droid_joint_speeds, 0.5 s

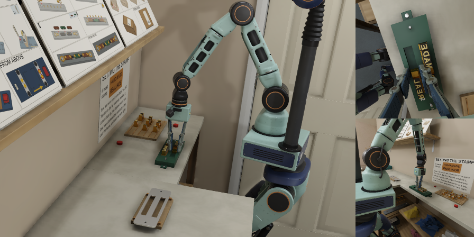R joints -10 25 14 126 -9 30 109, 382 152 865, -1 2 -100, 98 22 -1, 25. Torso joints 345. Base. Camera -294 1864 1665, 34 -87 -35, -91 -40 10

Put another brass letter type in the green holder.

[0.02, -0.12, 0.01, -0.02, 0.03, 0.15, -0.03, 0.83, 0.000, 0.000, 0.000, 0.000]
